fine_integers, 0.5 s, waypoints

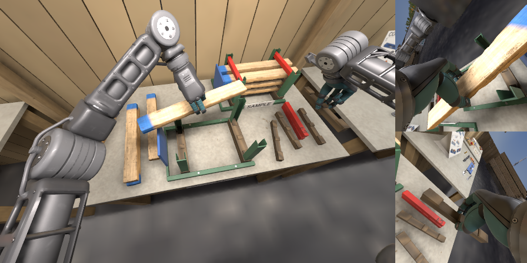R 478 -548 214, -24 0 -97, 0 -100 0, 17, tips 15 31 124, 24 62 125, 6 63 125, -10 43 56. L 547 -62 245, 20 -28 -94, 95 30 11, 50, tips 15 -13 124, 24 -78 126, 6 -78 126, -11 -43 56. Base. Head -10 60. Camera 226 -11 606, 49 -9 -87, -17 -98 0
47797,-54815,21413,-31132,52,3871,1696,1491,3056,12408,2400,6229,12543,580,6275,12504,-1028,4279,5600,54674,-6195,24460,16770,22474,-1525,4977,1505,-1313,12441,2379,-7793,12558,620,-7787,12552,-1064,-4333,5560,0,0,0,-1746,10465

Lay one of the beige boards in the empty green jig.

47777,-54822,21352,-31128,57,3867,189,1684,4802,11810,2255,5342,12231,544,5507,12210,-1023,4195,5656,51681,-12643,20899,19890,19658,-1946,3459,1581,-3329,12133,2291,-6795,12433,585,-6699,12264,-1062,-4336,5553,1,-13,-3,-1744,10466
